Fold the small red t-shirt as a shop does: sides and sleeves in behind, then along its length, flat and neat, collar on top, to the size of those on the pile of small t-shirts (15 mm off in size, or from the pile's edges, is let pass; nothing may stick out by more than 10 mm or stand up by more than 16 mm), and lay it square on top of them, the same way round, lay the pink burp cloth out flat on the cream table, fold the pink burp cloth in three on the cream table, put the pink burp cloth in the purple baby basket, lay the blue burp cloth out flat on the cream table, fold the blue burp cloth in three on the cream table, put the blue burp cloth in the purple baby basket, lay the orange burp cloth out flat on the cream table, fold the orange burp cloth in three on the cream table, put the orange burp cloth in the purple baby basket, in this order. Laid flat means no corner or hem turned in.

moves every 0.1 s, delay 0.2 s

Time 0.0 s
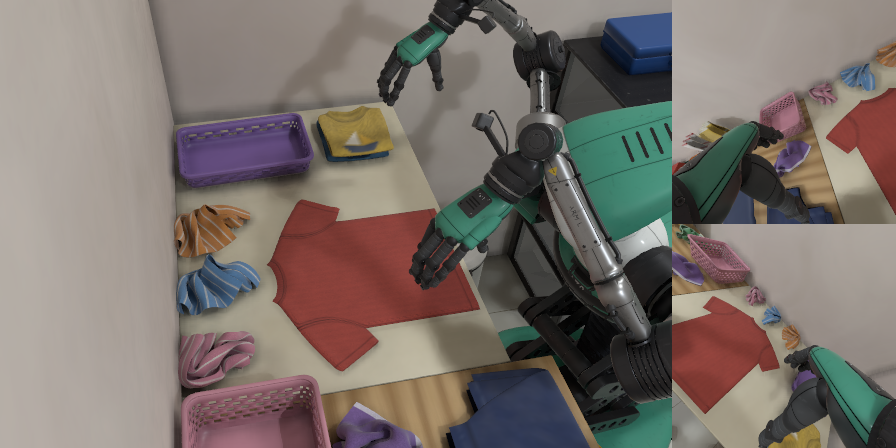C544 R540681534500600499410499456096t515488623i521606624m504606625r487607622l472604602e616686581 L544678416500600500590499544096t515512623i521394624m504394625r487393622l472396602e608680373

hold
R501497501e496501503 L501496501
R503490502500500501500e490500508 L503488501500500501500e503490502
R504481502e487494511 L504479502e505482503
R504475502499500501500e486486511 L504473502499500501500e505478505
R502471502e486481509 L503471501e503477508
R500474501e489479507 L501474500e503479507
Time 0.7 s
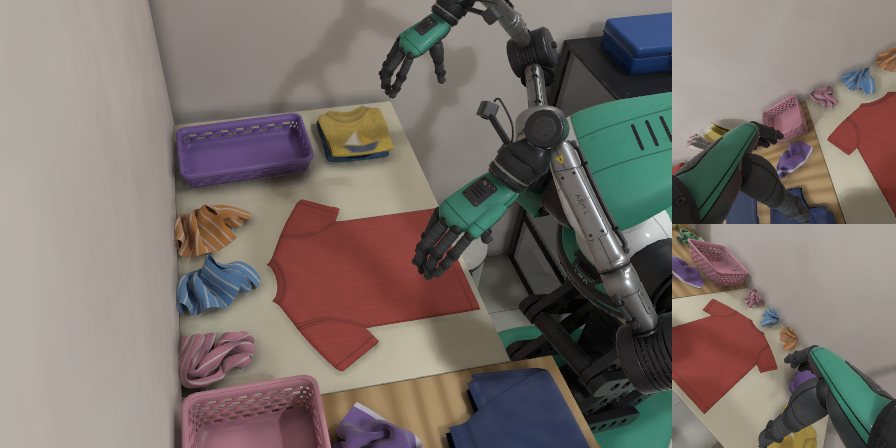C544 R541675534499600499410498456096t515488623i521606624m504606625r487607622l472604602e613685583 L545672416499600500590500544096t515512623i521394624m504394625r487393622l472396602e610676374

R499478500e492480506 L499479500e503482505
R500479499e494480506 L499479499e503482505
R500480500e495479505 L499479500e503482505
R499480500e495479505 L500480500e503483505
R499479500e494479504 L499481500e503484505
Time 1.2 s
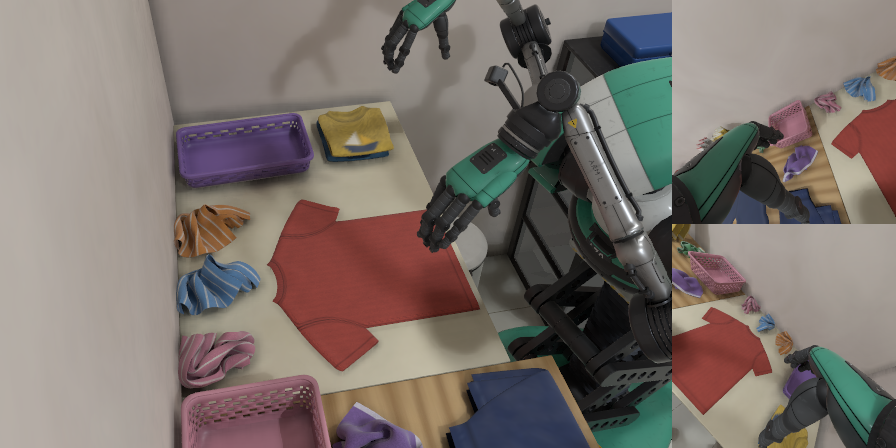C544 R542662535499600498410498456096t515488623i521606624m504606625r487607622l472604602e607674587 L546658416499600500590501544096t515512623i521394624m504394625r487393622l472396602e611665378

R498480499e494480504 L498481499e503484505
R498483499500500499500e494481504 L498483498e503485505
R498487499e495483504 L498488499501500499500e504486503
R498493499e494492502 L497495499
R498499499501500500500e494499500 L497501499
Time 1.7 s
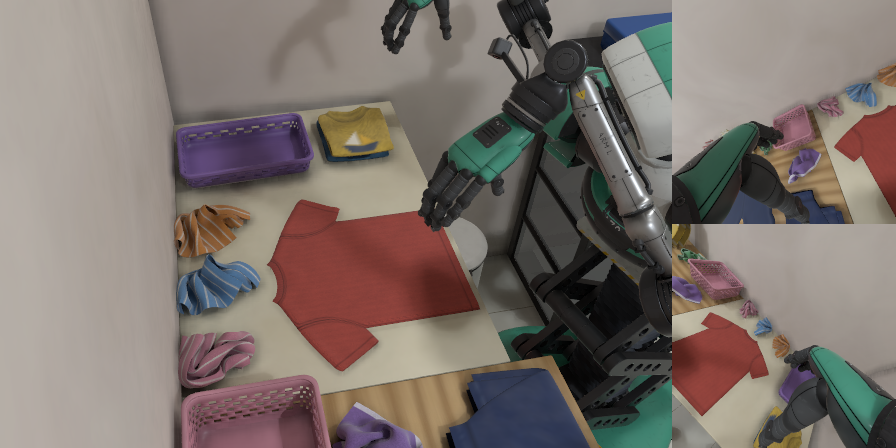C544 R541652534500600498410499456096t515488623i521606624m504606625r487607622l472604602e605663590 L545648416500600500590500544096t515512623i521394624m504394625r487393622l472396602e613655381

Re496502499
hold
hold
hold
B502499496
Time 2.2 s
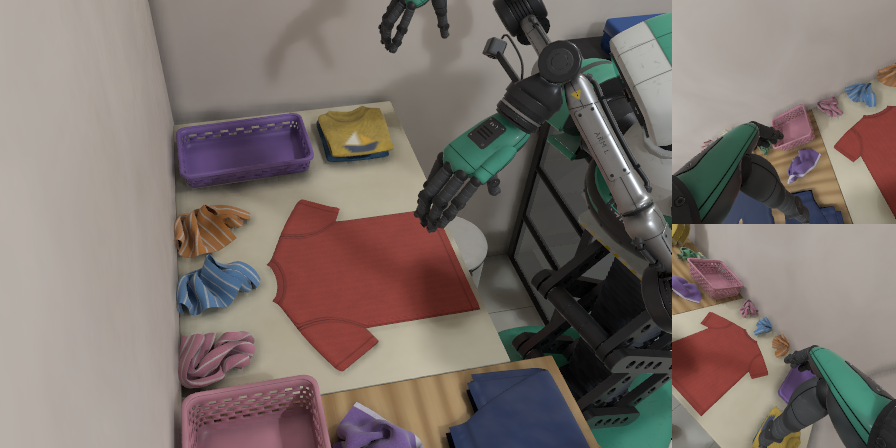C544 R540651534500600499410500456096t515488623i521606624m504606625r487607622l472604602e602661590 L544649416501600501590499544096t515512623i521394624m504394625r487393622l472396602e613654381

B509497484
B518494468
B525491454
L496501501 B529489446
B530488444
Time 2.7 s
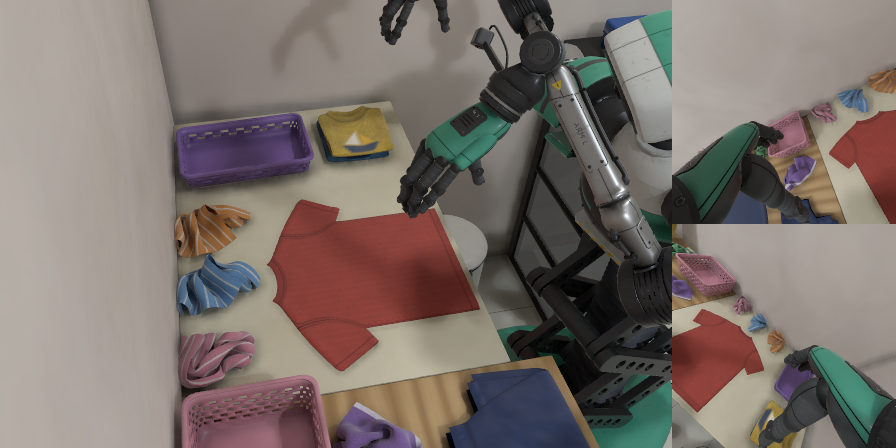C544 R540651541499600499408499462096t515488623i521606624m504606625r487607622l472604602e604661592 L536648423500600501592500538096t515512623i521394624m504394625r487393622l472396602e605654383

B528489449
B522492459
B514495474
hold
hold
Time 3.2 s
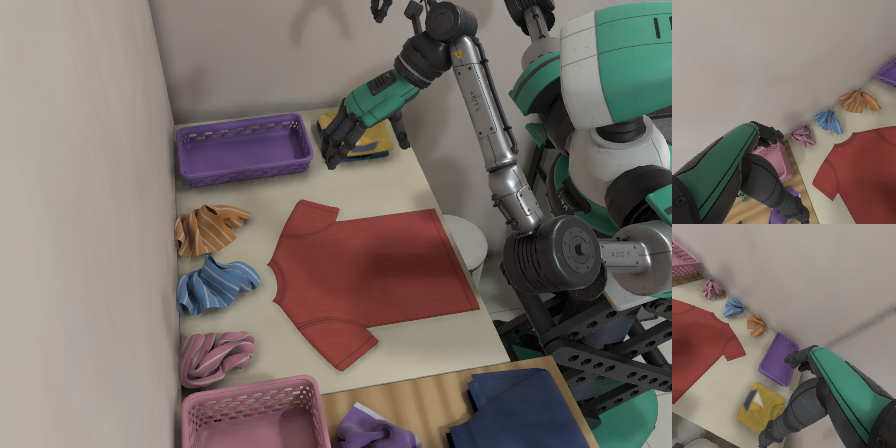C544 R536652562500600499402500479096t515488623i521606624m504606625r487607622l472604602e610661601 L512649446501600500598499521096t515512623i521394624m504394625r487393622l472396602e573653395

hold
hold
hold
hold
hold
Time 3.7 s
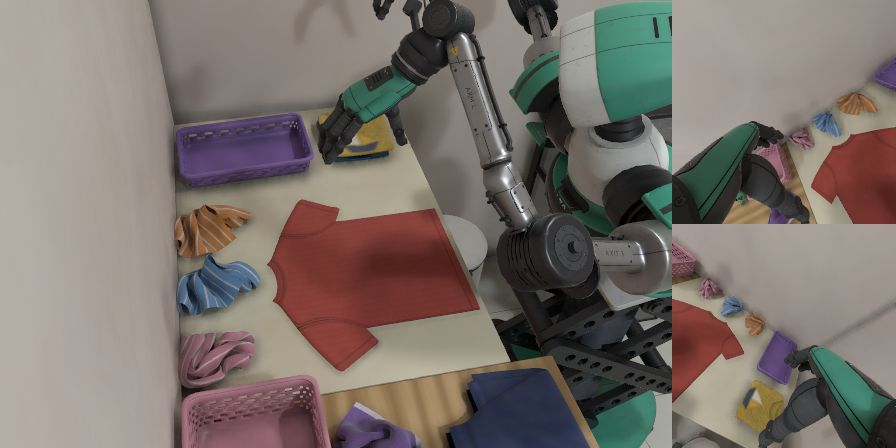C544 R537651563500600499402499479096t515488623i521606624m504606625r487607622l472604602e611661602 L512648447500600500598500520096t515512623i521394624m504394625r487393622l472396602e570653396

hold
L505504498500504500500t500499500i500501500r500502500l500501501e503502491
R500500500 L508510497500508500500t500493502i500503501m500502500r500504500l500503502e507503481
L510513495500510500500t500499500i500501500r500502500l500501501e509503477
L511513495500511500500t500494501i500504501m500501500r500505500l500503502e510503477
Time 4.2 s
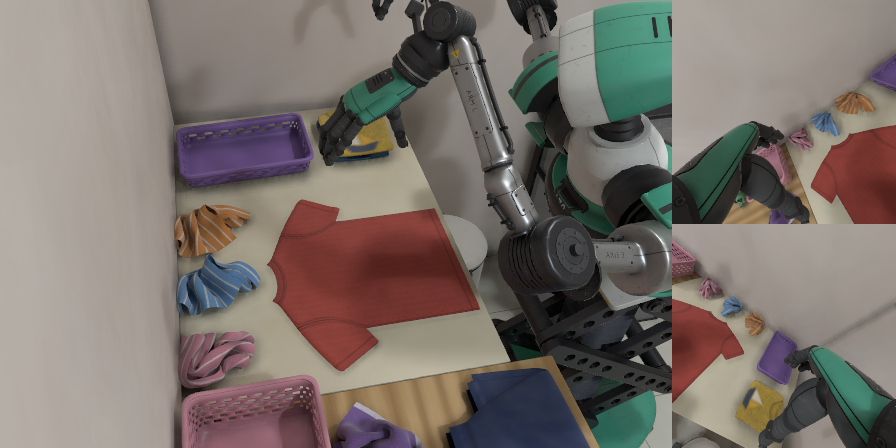C544 R537651563500600499402499479096t515488623i521606624m504606625r487607622l472604602e611661602 L513649447500600500599500517096t515511623i521395624m504394625r488394622l472396603e570654395

L511514496500511500500t500489502i500507502m500502500e511503478
L511515497500511500500t500495500i500506500m500505500r500504500l500503502e511505479
L513516498500512500500i500504500m500505500r500503500l500503501e510509480
L514517498501512499500t500500499i500502499m500505500r500505500l500504502
L514518497501512499500i500502500m500505500r500505500l500502501
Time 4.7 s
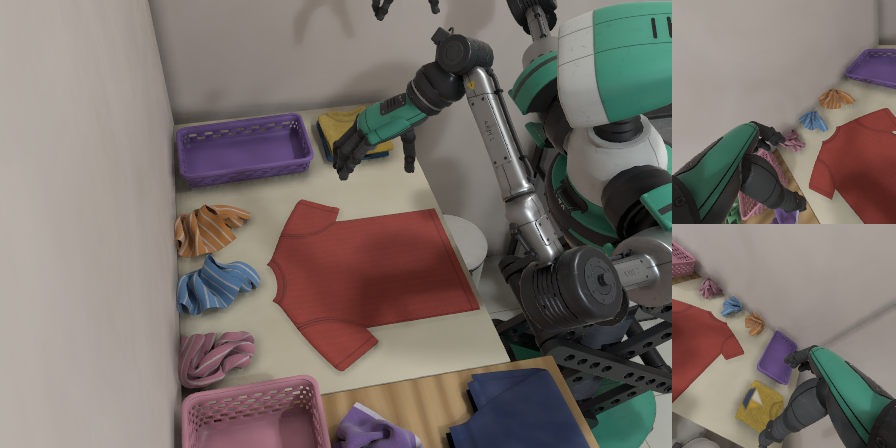C544 R537651563500600499402499479096t515488623i521606624m504606625r487607622l472604602e611661601 L518657445500600500600500497085t515501625i521404626m504399625r488401622l472401605e576656383

L514521497500513500500t500495500i500504500m500505500r500505500l500503501
L514522498500514500500i500505500m500505500r500504500
L516524499500515499500t500495500m500505500r500505500l500503501
L517525499500515500500t500495500i500504500m500505500r500505500l500503501
L518527499500516500500t500495500i500505500m500505500r500505500l500506501
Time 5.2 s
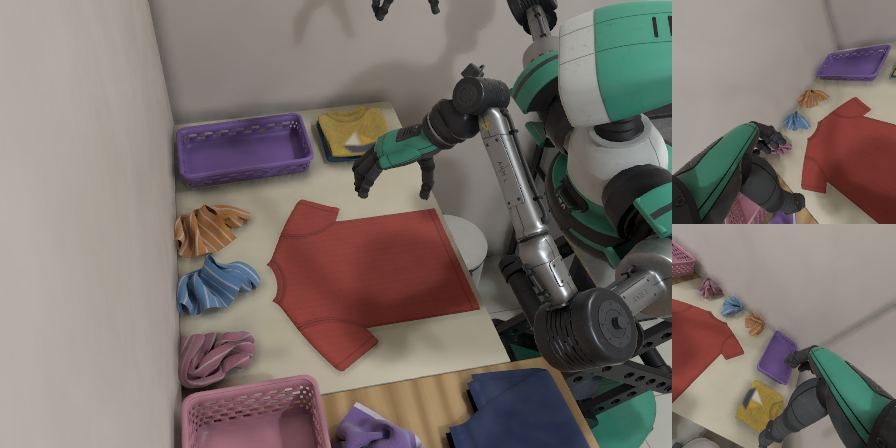C544 R537651562500600499402499479096t515488623i521606624m504606625r487607622l472604602e611661602 L526668444500600500596500473075t515498624i521409626m504406625r488408622l472407608e580665374

L518528500500516500500t500495500m500505500r500505500
L518529501500516499500t500495500i500504500m500505500r500505500l500506500
L519530501500516499500t500495500i500505500m500505500r500505500l500504500e517519484
L520531501500516500500t500495500i500505500m500507500r500505500l500506500e518516486
L520532502500517500500t500496500i500505500m500505500r500505500l500505500
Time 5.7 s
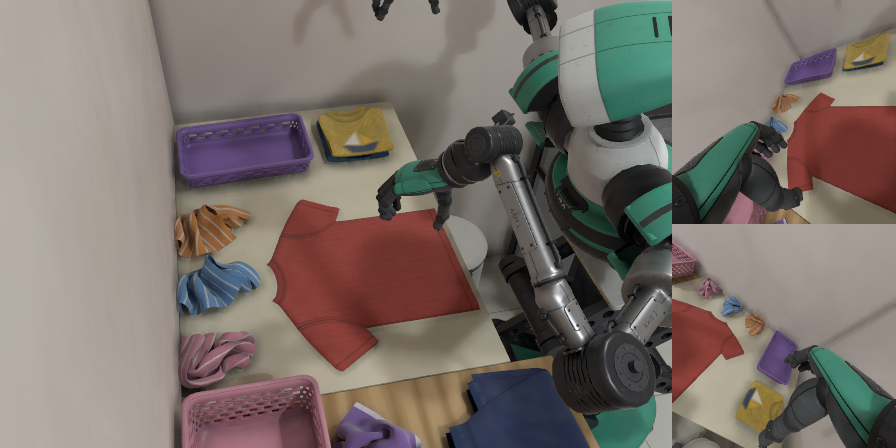C544 R537651562500600499402499479096t515488623i521606624m504606625r487607622l472604602e611661602 L535683444500600500584500446061t515490624i521415625m504414625r488416622l472416609e587676366

L519532502501517500500t500496500i500505500m500507500r500505500l500506500
L519532502501516499500t500496500i500505500r500505500l500505500
L519532503500515499500t500494500i500505500m500505500r500505500l500506500
L519531503500515500500t500496500i500505500m500505500r500505500
L518531503500514500500t500496500i500505500m500505500r500505500l500502500
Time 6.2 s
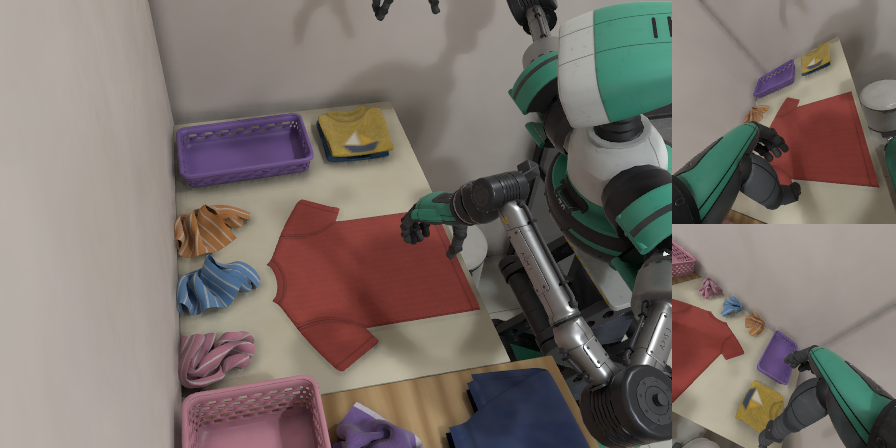C544 R537651562500600499402499479096t515488623i521606624m504606625r487607622l472604602e611661602 L546701445500600500564500423046t515484624i521423626m504423625r488424622l472424609e597686359

L518531504500512500500t500496500i500504500m500504500r500503500
L517531505500511500500t500499500i500501500m499500500
L517530505500510500500t500493499i500504499m500502499
L516529505500510500500t500499500i500501500m500501500
L516529505500509500500t500497500i500502500
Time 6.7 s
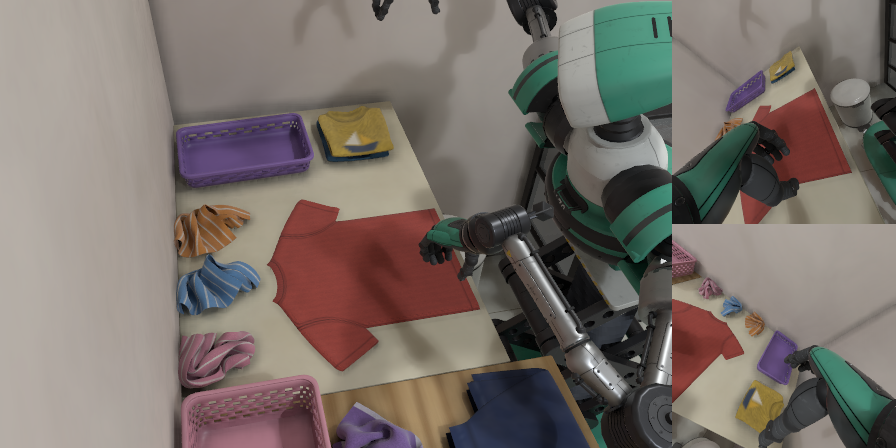C544 R537651562500600499402499479096t515488623i521606624m504606625r487607622l472604602e611661602 L555717448499600500544500410035t515479624i521429625m504428625r488429622l472427609e604693356

L516529506500509499500t500501500i500499500e509507498
L515529506500509500500e507506499
L514528506500508500500
L515528506500507500500
L514524506500507500500
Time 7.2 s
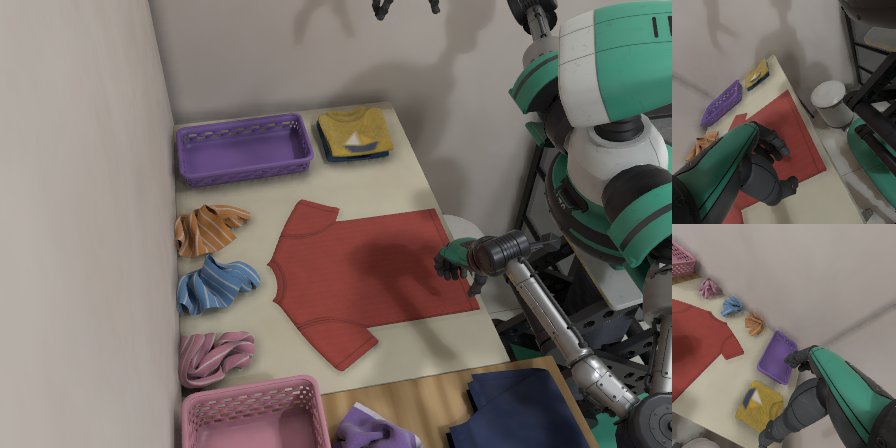C544 R537651562500600499402499479096t515488623i521606624m504606625r487607622l472604602e611661602 L564733451500600500528500404031t515476624i521430625m504430625r488429622l472427609e609698356

L508515504500505500500
L503505501
hold
hold
hold
R499501500
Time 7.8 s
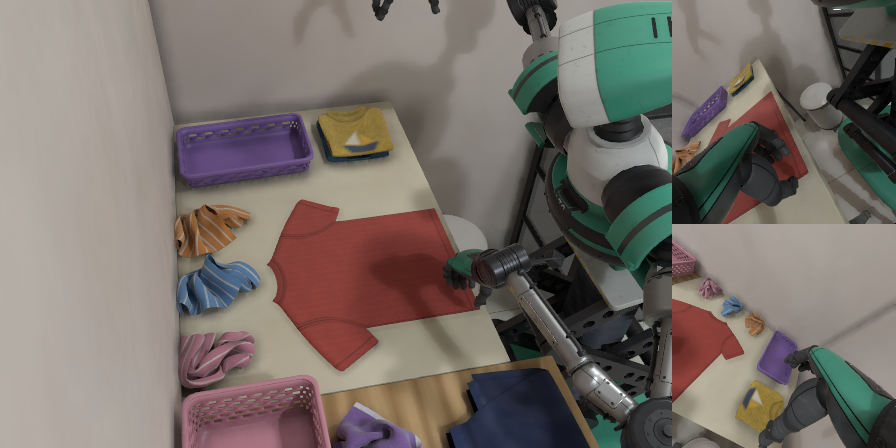C544 R537651562500600499402499479096t515488623i521606624m504606625r487607622l472604602e611661602 L568742453500600500520500402032t515476624i521430625m504430625r488429622l472427609e611702356

R494503499498498500500
R488507497496495499500
R482511494495493499500e482512502
R477516491494491499500e477515501
R471519486493488499500e472519500
R466524480492486499500e466521498
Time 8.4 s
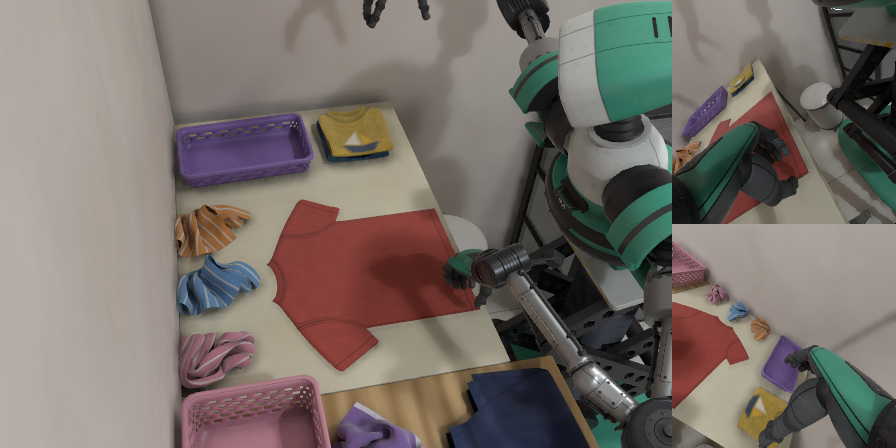C544 R531655560501600494404499472096t515488623i521606624m504606625r487607622l472604602e606664602 L568742453500600500520500402032t515476624i521430625m504430625r488429622l472427609e611701356

R462526472491484499500e462522494
R460529463492483499500e457522491
R459531453492481500500e455521485
R461533442493480500500e453520479
R465534433495479500500e451517473
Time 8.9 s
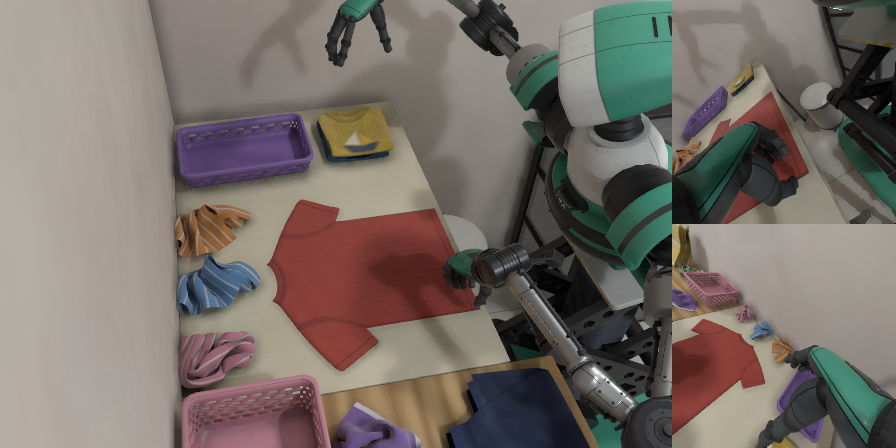C544 R512668544508598481416496446096t515488623i521606624m504606625r487607622l472604602e587676599 L568742453500600500520500402032t515476624i521430625m504430625r488429622l472427609e611701356

R470534425496478501500e452512468
R477533418498478503500e455511464
R484532414499478504500e458509459
R493531412501478505500e462504456
R500530414502479505500e467500455
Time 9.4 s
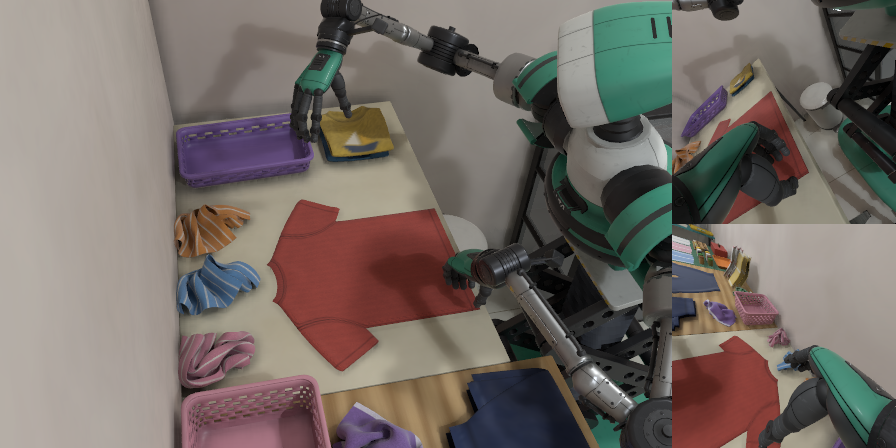C544 R498686505515597479444491417096t515488623i521606624m504606625r487607622l472604602e562684583 L568742453500600500520500402032t515476624i521430625m504430625r488429622l472427609e611702356

R507529419503480506500e471498455
R511527425504482507500e477497456
R514525433504483508500e482495459
R516522442504485508500e486494463
R516520452504487507500e490495468
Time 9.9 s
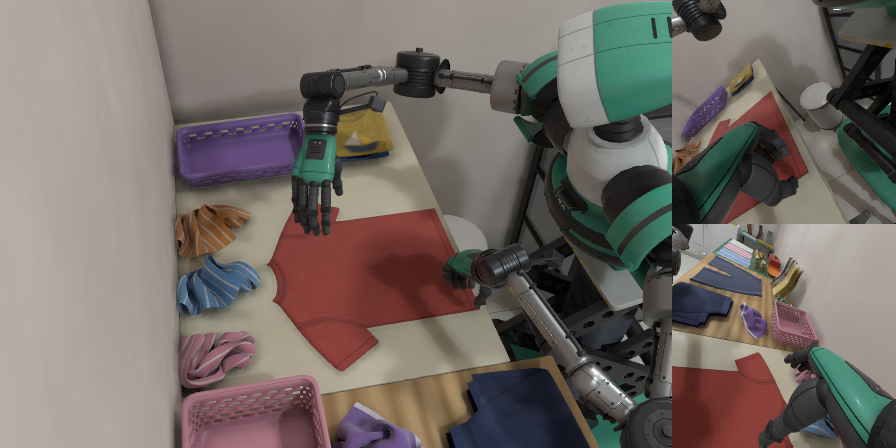C544 R500702463512599491479494402096t515488623i521606624m504606625r487607622l472604602e544684558 L568742453500600500520500402032t515476624i521430625m504430625r488429622l472427609e611702356

R514516462503489506500e493495473
R512512471502491505500e496495479
R509509481502494504500e498497486
R505505490501497503500e498498491
R502502496
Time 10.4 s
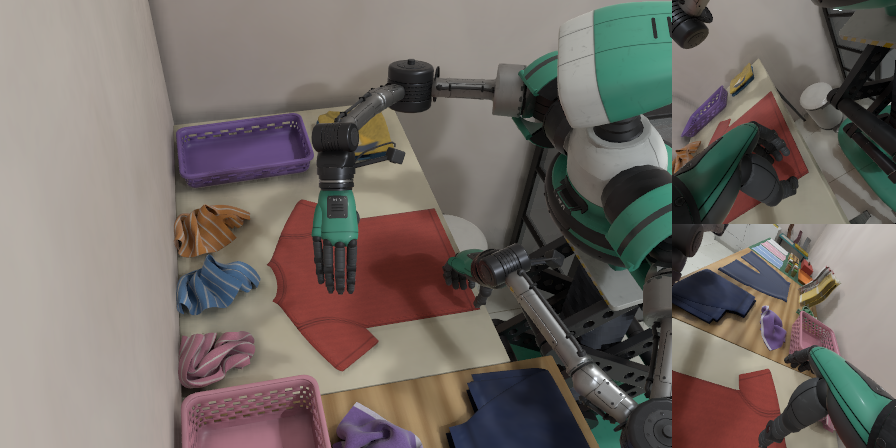C544 R508711442502600499502499400096t515488623i521606624m504606625r487607622l472604602e539681541 L568742453500600500520500402032t515476624i521430625m504430625r488429622l472427609e611702356

hold
hold
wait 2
L500500500
R500503497500499500500t500504501i500495501m500495500r500495500l500497502 L500501500
R499509490500498500500
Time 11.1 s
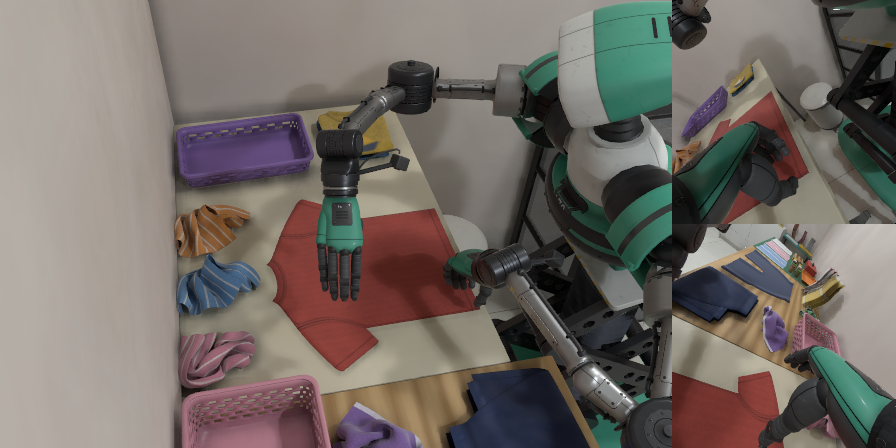C544 R508712440500600500503500400096t515488623i521606624m504606625r487607622l472604602e539681540 L568742453500600500520500402032t515476624i521430625m504430625r488429622l472427609e611702356

R499515484500497499500t500509501i500493501m500490500r500491500l500493504 L500502500
R499518481500496500500i500494500m500495500r500495500l500496502 L500503500
R498521481500495500500t500510500i500490500m500492500r500492500l501494503 L500503500
R498524481500495500500t500510500i500489500m500489500r500489500l501491503 L500503500
R499526481500495500500t500508501i500497501m500496500r500493500l500494502 L500504500
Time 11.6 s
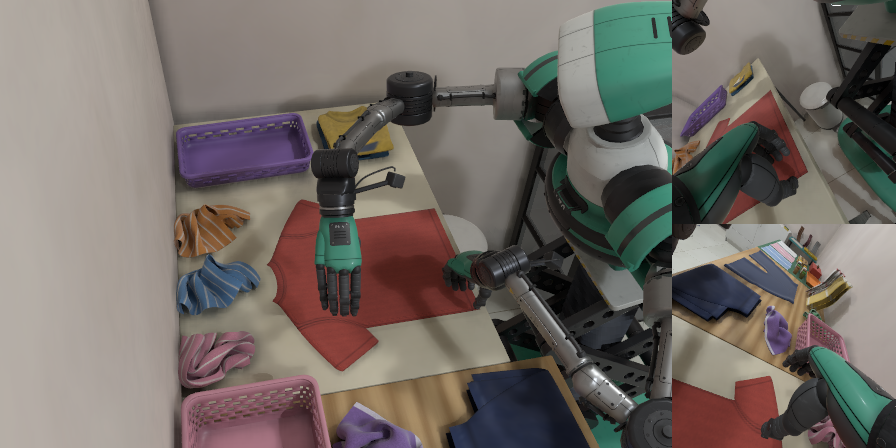C544 R508718433500600500508500400084t515498624i521596626m504597625r488598622l472598606e539683533 L568743453500600500520500402032t515476624i521430625m504430625r488429622l472427609e611702356

R499528482500495500500t500501500i500499500m500499500r500499500l500501500 L501504500
R500528484500495500500t500504500i500495500m500496500r500497500l500500501 L501503500
R500528486499495500500t500509499i500492499m500489500r500491500l500493501 L500503500
R500527489499496501500t500510500i500490500m500488500r500488500l500489502e504509486 L500503500
R500526491t500510500i500489500m500488500r500488500l500490500e503507489 L500503501
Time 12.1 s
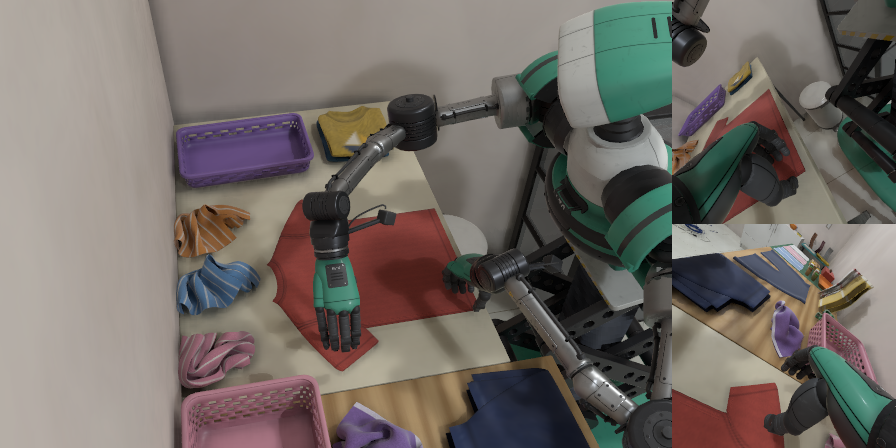C544 R507733424501600501518500402065t515507625i521586626m504588625r488588622l472592608e540690521 L568745453500600500520500402032t515476624i521430625m504430625r488429622l472427609e612703356

R500523493t500510500i500489500m500489500r500489500 L500503501
R501523495500500500500t500508500i500494500m500495500r500495500l500498498 L500503500
R500516497t500503500i500496500m500496500r500496500l500494499
R501508499t500502499i500497499l500495500
Rt500507498i500494499m500496499l500496500 L501500500
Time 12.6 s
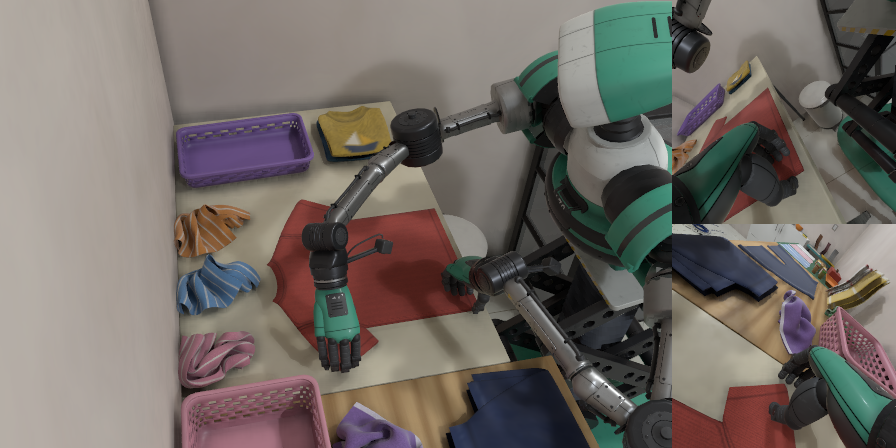C544 R507746420500600500521500402035t515522625i521572626m504572625r488572622l473579609e542695515 L568747453500600500520500402032t515476624i521430625m504430625r488429622l472427609e612703356

Rt500501500i500499500m500499500
R500499500t500501500i500499500m500499500r500495500l500494500
R500500499t500497501i500503500m500501500r500501500l500499500 L500501501
R500501498i500502500m500501500r500501500 L500503501
R500502498 L500503501
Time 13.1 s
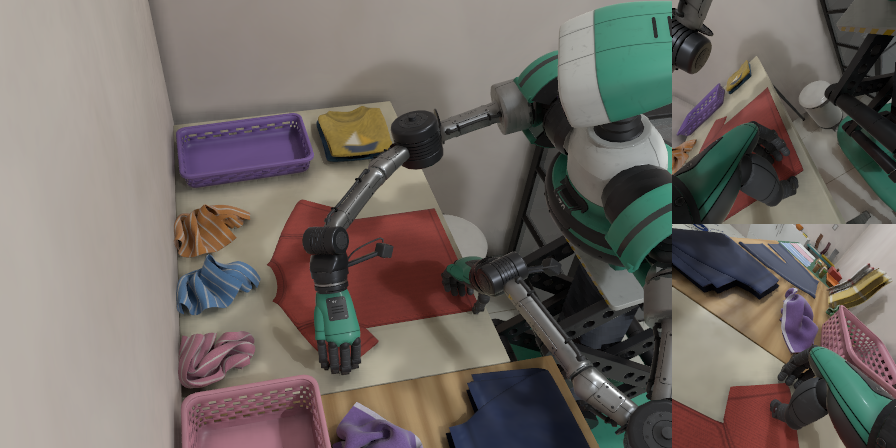C544 R507747420500600500520500402029t515525624i521568625m504569625r488568622l473571609e542696515 L568747453500600500520500402032t515476624i521430625m504430625r488429622l472427609e612703356

hold
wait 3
R500501500 L500501500
R500503500 L500503500
R500503500
L500501500
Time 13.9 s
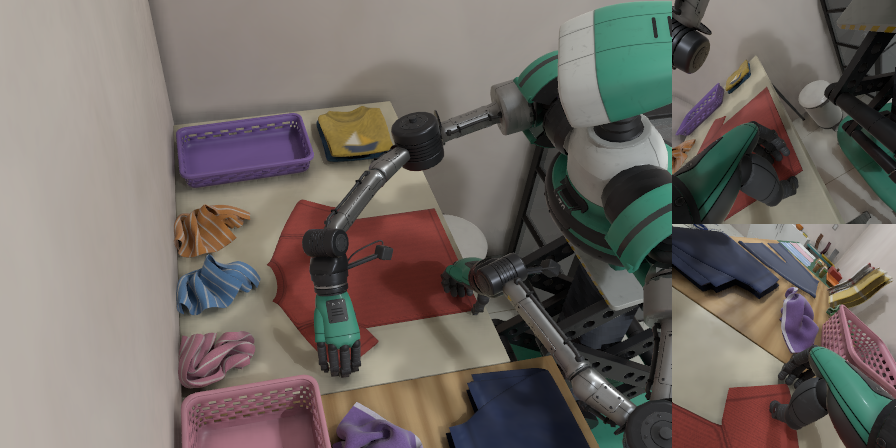C544 R507748419500600500520500402032t515523624i521570625m504570625r488570622l473572609e542696514 L568748453500600500520500402032t515476624i521430625m504430625r488429622l472427609e612704357

Rt499500500
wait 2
L500501500
Rt499502500i500498500m500498500r500498500l500498500 L500503500t500498500i500501500m500502500r500502500l500502500
Rt500506499m500499500r500495500l500495500 Lm500501500r500505500l500505500
Rt501512497i500495499m500497499r500495500 Lt500491499i500503500m500502500r500505500l500505500
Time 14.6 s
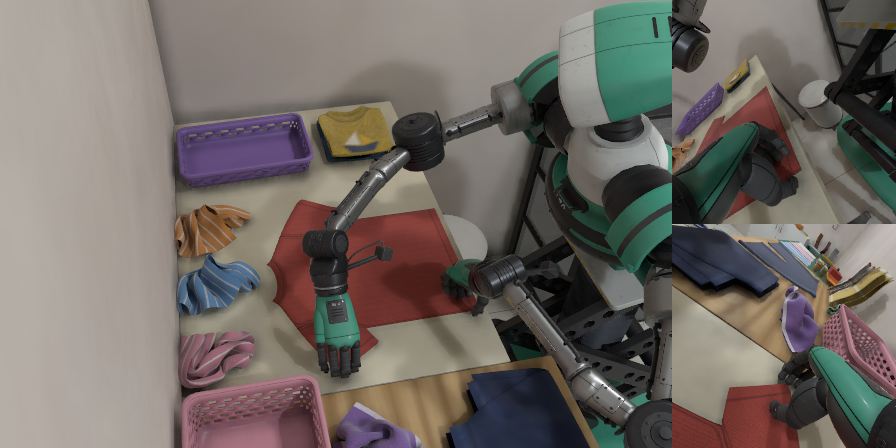C544 R507748419500600500520500402032t515523624i521570625m504570625r488570622l473572609e543696514 L568749453500600500520500402032t515476624i521430625m504430625r488429622l472427609e612704357

R500502500t501516496i500493498m500496499r500496500l500496500 Lt499500500i500499500m500499500r500501500l500501500
Rt501514496i500493498m500496499 Lt500495499i500502500m500502500r500503500l500502500
Rt501511497i500494499m500496499r500498500l500498500 Lt500502501i500500501r500499500l500499500
Rt500505499m500497500r500497500l500497500 Lt500498500i500500501m500500501r500502500l500502500
Rt500500501i500499500 Lt501490498i500505499m500502500r500502500l500502500
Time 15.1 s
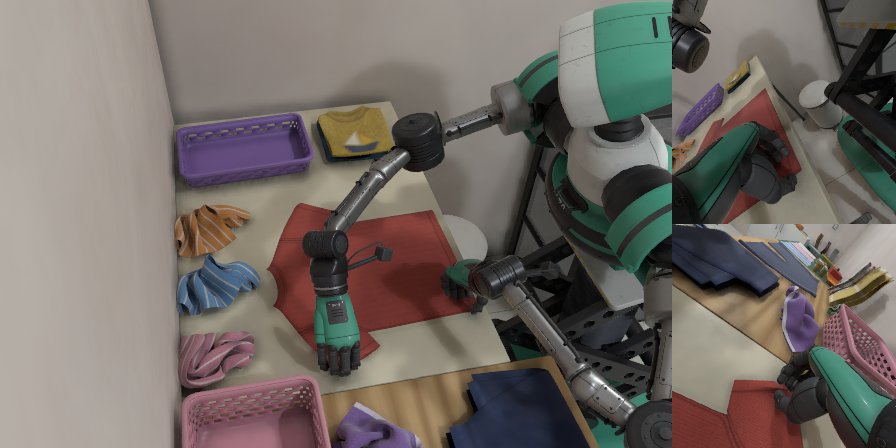C544 R507748419500600500520500402008t516540620i521562623m504565624r488565622l472567609e543696514 L568749453500600500520500402024t515471623i521432625m504432625r488434622l472432609e612704357

Rt499498502r500497500l500497500 Lt500499500i500504500m500503500r500501500l500501500
Rt499497502i500500501 Lt500499500i500502500m500501500r500503500l500503500
Rt499497501m500499501r500498500l500498500 Lt500494498i500504499m500502499l500503500
Rt500496501i500501501r500498500l500498500 Lt501486496i500508498m500504499r500503500
Rt500497501i500500501r500498500l500498500 Lt501485495i500508498l501502500
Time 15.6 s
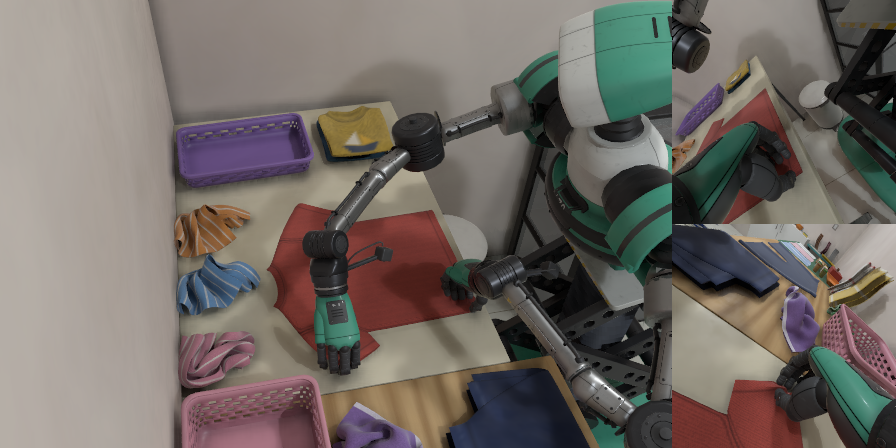C544 R507748419500600500521500402006t516540622i521560624m504562624r488561622l472563609e543696514 L568749453500600500520500402018t515468623i521435625m504435625r488437622l472434609e612704357

Rr500498500l500498500 L500501500500500500500t501487495i500508498m500504499r500502500
Rt500501500i500498499m500499500 Lt501489496i500507498m500504499r500502500l500503500
Rt500507498i500495498m500497500r500498500l500499500 Lt501493497m500504499r500503500
Rt501512496i500493498m500496499l500499500 Lt502491496i499508497m500504499
Rt502518492i499491497m500495498 Lt502490496i499509497m500504499r500503500l500502500
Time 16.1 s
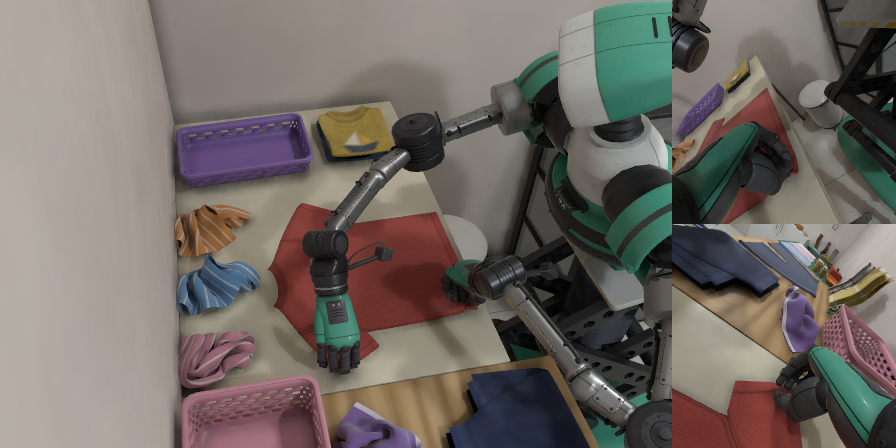C544 R507748419500600500521500402006t516538622i521559624m504561624r488558622l472560609e543696514 L568749453500600500520500402000t516451618i521443623m504441623r488440622l472438609e612704357

Rt503519491i499489496m500495498r500499500l500499500 Lt502489495i499511497m500504500
Rt503519491i499487495m500495499r500499500l500498500 Lt503487493i500513495m500504499l500502500
R500500500m500495499 Lt503485493i500514495m500505499r500502500l500503500
Rt504518491i500485494m500494498r500498500l500498500 Lt503485492m501505498
Rt504517491i499484494r500498500l500498500 Lt503485492r500502500
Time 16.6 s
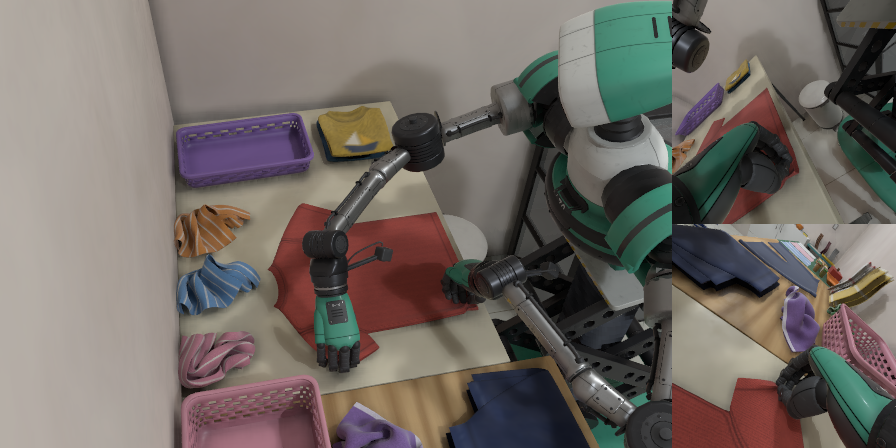C544 R507748419500600500520500402000t515548619i520558624m504556624r488556622l472558609e543696514 L568749453500600500520500402000t516450618i521443624m504444623r488443622l472441609e612704357

Rt504517491m501493498r500498500 Lt503484491i498515494m501506497r500502500l501502500
Rt504518491i499483494r500498500l501498500
Ri500483493
Rt504519490i499483493m500493497r500498500l500498500 Lm500507498r500501500l500501500
Rt503520490i498482493
Rt503520489 Lt503483491m500507497
Ri498482492m501492497r500499500l500499500 Li498515494
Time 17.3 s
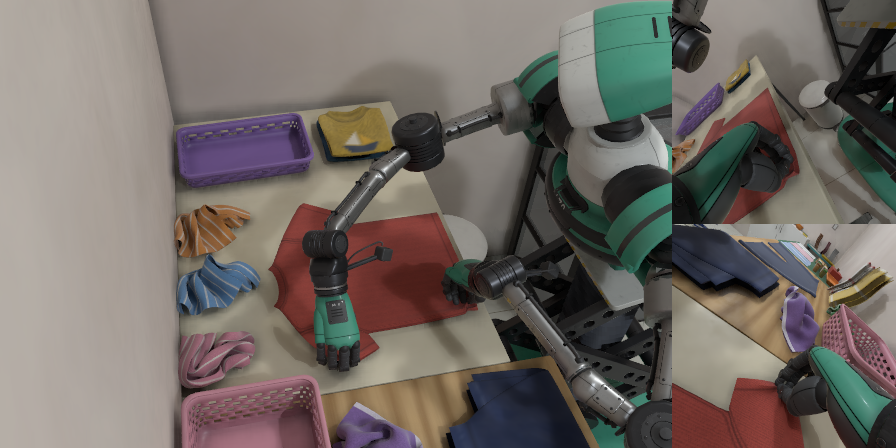C544 R507748419500600500520500402000t516549620i522557625m504555624r488553622l473554609e543696514 L568749453500600500520500402000t516449619i522444624m505444624r488447622l473445609e612704357

Rt503521488i497482492r500498500l500498500 Lr500501500
Lt503482491
Ri499481492m501493497 Li498516493m500507497l500501500
Lt503482490
Rm501493497 Lt503482490r500501500
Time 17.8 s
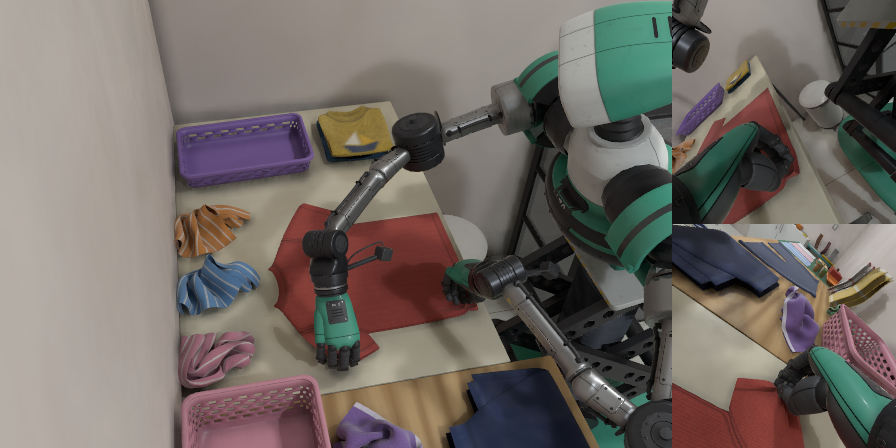C544 R507748419500600500520500402000t516549620i524556625m504553624r488550622l472552609e543696514 L568749453500600500520500402000t516449619i522444625m504445624r488448622l473445609e612704357

Rt503522488 Lt503481489i496516493l500501500
Lt503483491m501505498
Rr500499500 Lm501505498r500501500l500501500
Lt501513506i499499501m500498502r500502500l500501500
Lt501509506i500503501m500502502r500504500l500504500
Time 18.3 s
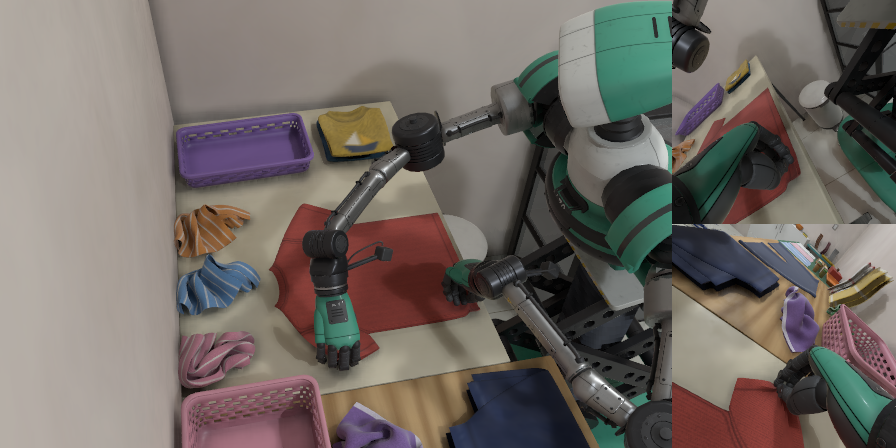C544 R507748419500600500520500402000t516549621i523556626m504552624r488550622l472552609e543696514 L568749453500600500520500402000t514446619i522445625m504448623r488449622l472447609e612704357

hold
Lt501504503i500506500m500504501
Lt501502502i499508499m500504500
Li499508498m500502499
Lt502489496i498513495m501506497
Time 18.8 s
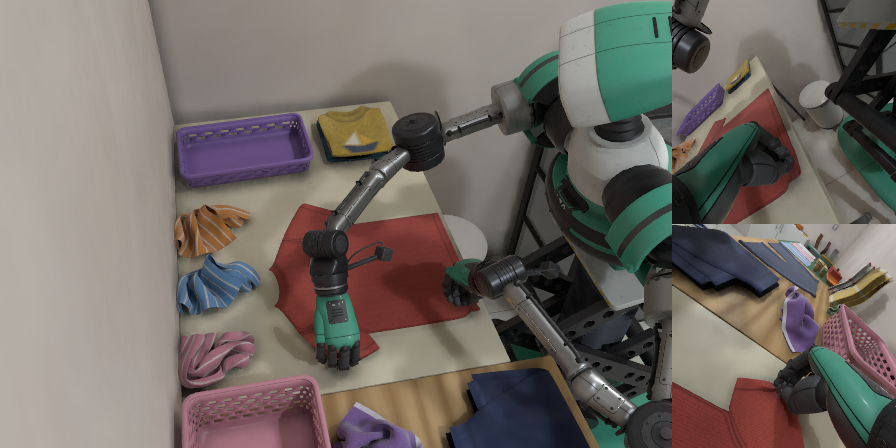C544 R507748419500600500520500402000t516549621i523556626m504552624r488549622l472552609e543696514 L568749453499600500520500402000t514451623i522445627m504450626r488453622l472451609e612704357

Lt504476488i498520492m501509495
Lt505469483i497524489m502512494
L500503499
Li500525489m503511494
hold
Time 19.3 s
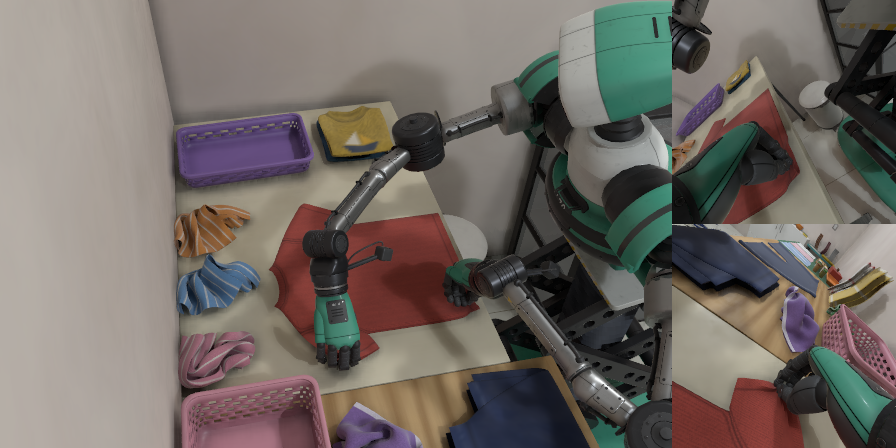C544 R507748419500600500520500402000t516549621i523556626m504552624r488549622l472552609e543696514 L568749453499600500520501402000t512449623i519445627m502452626r488453622l472451609e612704357

hold
hold
hold
hold
R500498501 L500500500
R500495502 L500497501
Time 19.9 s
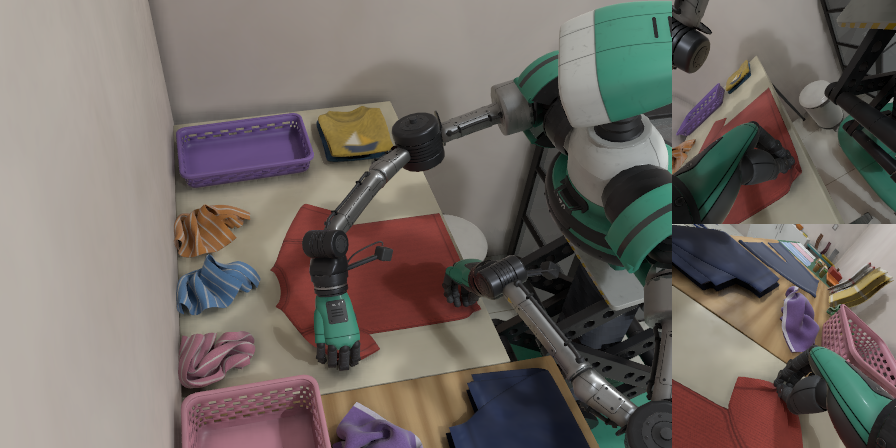C544 R507748419500600500520500402000t516549621i523556626m504552624r488549622l472552609e543696514 L568749453499600500520500402000t516449623i523447627m507452626r488453622l472451609e612704357

R499491502 L500494502
R499489503 L500492502
R500489503 L500491502
R501490503 L500491502
R500490502 L500492501
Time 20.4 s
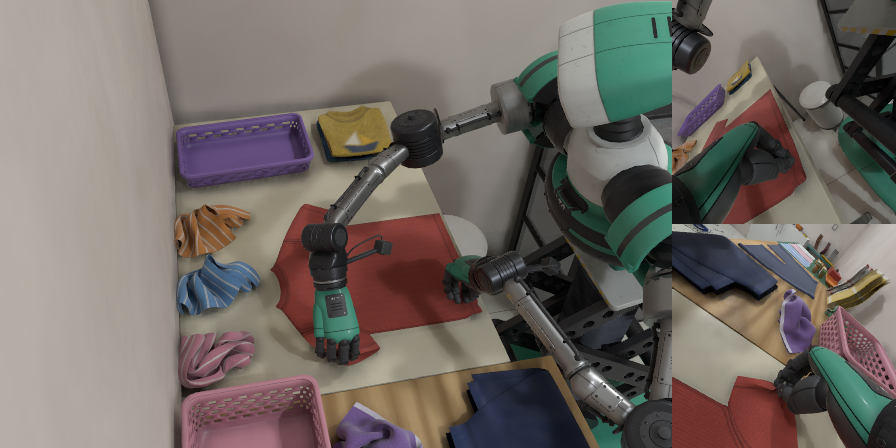C544 R507745420500600500520500402000t516549621i523556626m504553625r488549622l472552609e542695515 L568746454500600500520500402000t516449623i523446627m507452626r488453622l472451609e611704357

R500492502 L500493501t499506502i498504499m497498500r500496500l500498500
R500495501 Lt499507501i498503499l500496500
hold
hold
Lt502495497i499511496m500501498
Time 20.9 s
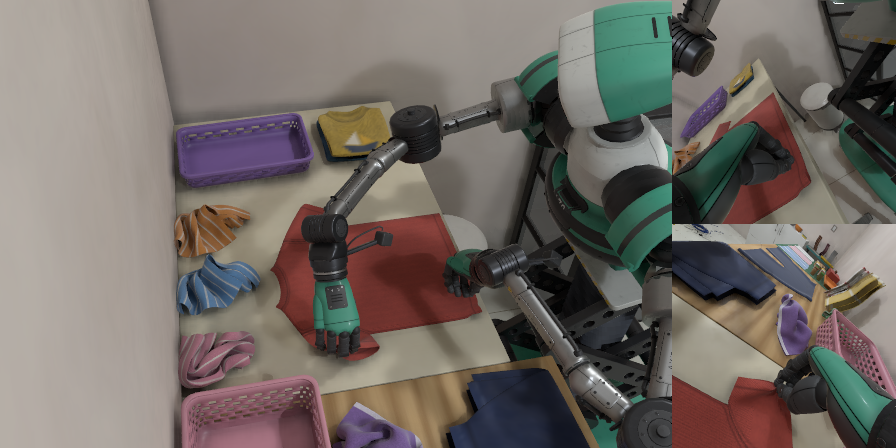C544 R507741421500600500520500402000t516549621i523556626m504553625r488549622l472552609e541694517 L568743454500600500520500402000t514450623i522445627m504451625r488450622l472448609e610703357

Lt502491496i499512495m500502498
Lt503488495i498513495m500503498
Lt503482491i497516493m501505497
Lt504483492m501504498
Lt503486494i498514494
Lt504485493i499515494
Lt503487494i499514494m501504498
Lt503488495i499514495
Lt503488494
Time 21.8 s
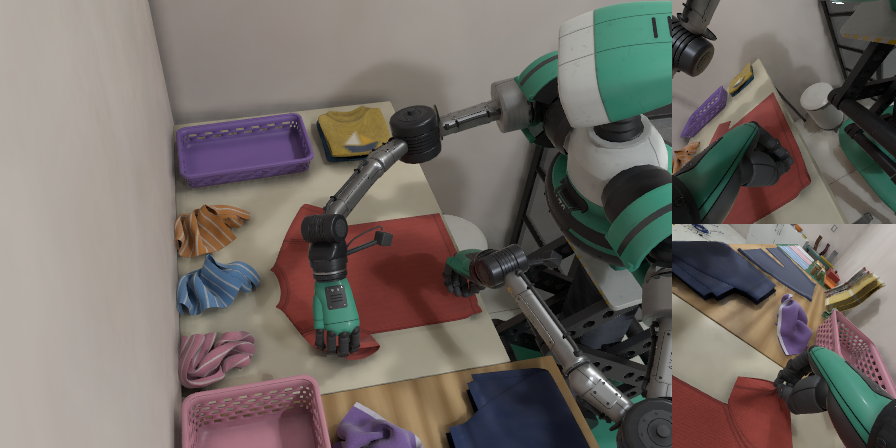C544 R507741421500600500520500402000t516549621i523556626m504553625r488549622l472552609e541694517 L568743454500600500520500402000t514449622i521446626m504451625r488449622l472447609e610703357

hold
Lt502491496i498512495m500503498
Lt502490496i498513495
Lt503488494i498514494
Lt503486493m501504498
Lt503487494
Lt504483491i498516493m501505497
Lt504482491i498517493
Lm500506497
Lt503481490i496517493
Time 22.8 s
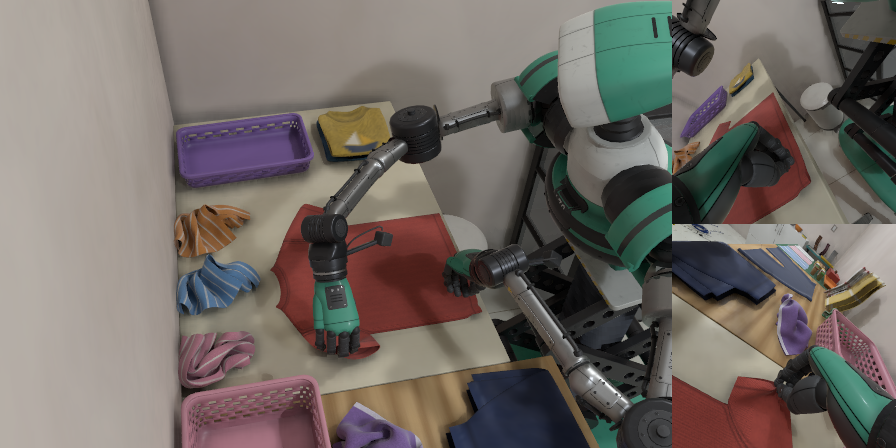C544 R507741421500600500520500402000t516549621i523556626m504553625r488549622l472552609e541694517 L568743454500600500520500402000t515449622i522447626m504451624r488449622l472447609e610703357

Lt502485492i495513494m500505497
Lt502490495i495508496m501504498
hold
Lt504486493i497512495m501506498
Lt504483491i497514494m501507497
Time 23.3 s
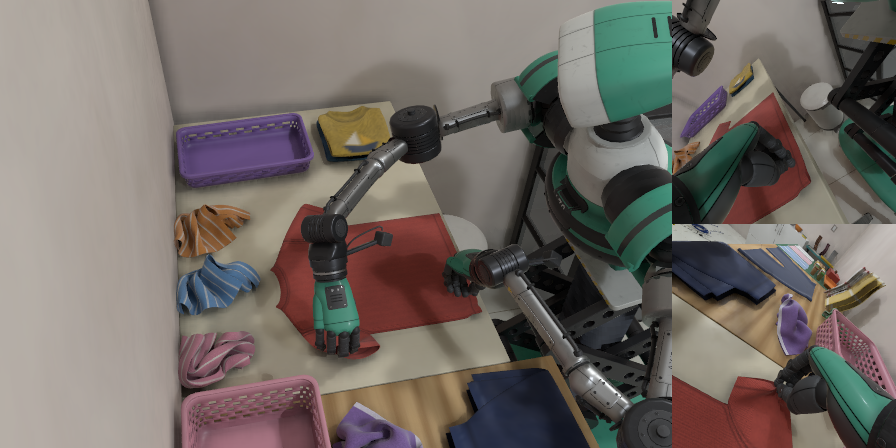C544 R507741421500600500520500402000t516549621i523556626m504553625r488549622l472552609e541694517 L568743454500600500520500402000t514447621i522450625m504450625r488449622l472447609e610703357

Lt504486493i497513495m501506497
Lt503492496i497509496m501504498
Lt503495497i499508496m501503498
Lt503495498i500508497
Lt504486493i499512494m501506497
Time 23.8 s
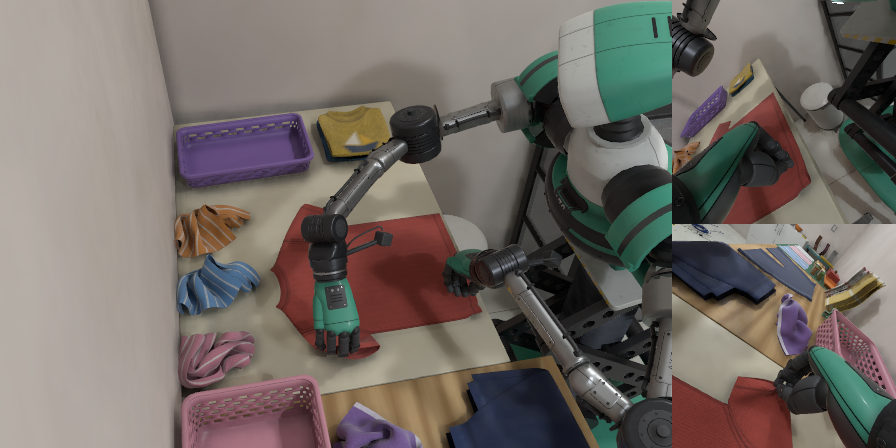C544 R507741421500600500520500402000t516549621i523556626m504553625r488549622l472552609e541694517 L568743454500600500520500402000t513447621i520450625m503450625r488449622l472447609e610703357

Lt505481490i498515493m501508496
Lt504485492i497513494m501507497
hold
Lt505489494i500512495m501506497
Lt505490495i500511495
hold
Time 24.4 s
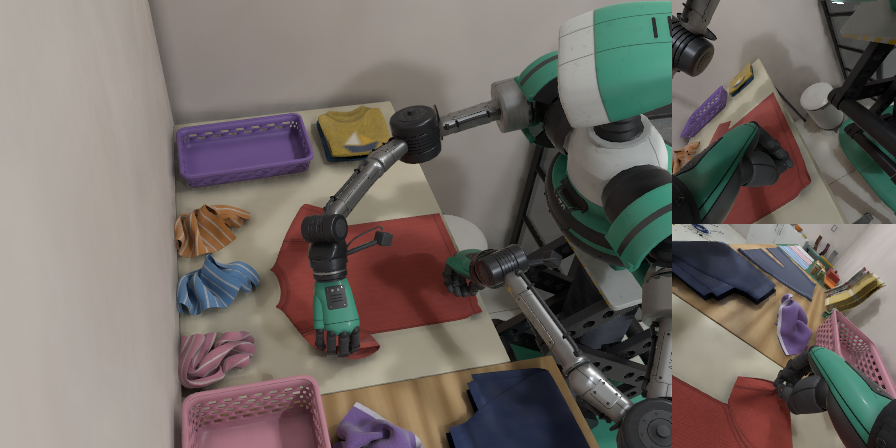C544 R507741421500600500520500402000t516549621i523556626m504553625r488549622l472552609e541694517 L568743454500600500520500402000t513445620i520450625m503449625r488449622l472447609e610703357

Lt504489495i498511495m502506497
Lt505487494i499512495
hold
Lt504490495i498511495
Lt502493496i497509496m501505497
Li497509496
